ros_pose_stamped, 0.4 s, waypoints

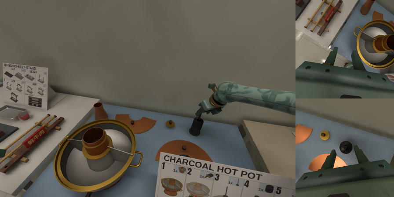R 555 -454 177, 40 0 -92, 1 -100 0, 56. L 447 337 323, 46 -8 -88, -18 -98 0, 44. Base. Head -16 36. Camera 153 -24 642, 78 -22 -59, -28 -96 0
right_pose: {position: {x: 0.5553, y: -0.4537, z: 0.1767}, orientation: {x: -0.979, y: -0.006, z: -0.206, w: 0.001}}
right_gripper: {position: 0.0562}
left_pose: {position: {x: 0.4467, y: 0.3375, z: 0.3233}, orientation: {x: 0.966, y: -0.086, z: 0.241, w: 0.022}}
left_gripper: {position: 0.0441}
base: {forward: 0.0000, left: 0.0000, turn_left: 0.000}
head: {pan: -0.280, tilt: 0.630}

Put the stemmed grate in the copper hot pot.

right_pose: {position: {x: 0.5710, y: -0.4536, z: 0.1715}, orientation: {x: -0.978, y: -0.005, z: -0.209, w: 0.000}}
left_pose: {position: {x: 0.4466, y: 0.3374, z: 0.3235}, orientation: {x: 0.966, y: -0.086, z: 0.241, w: 0.023}}
base: {forward: 0.0003, left: 0.0002, turn_left: 0.000}
head: {pan: -0.280, tilt: 0.633}
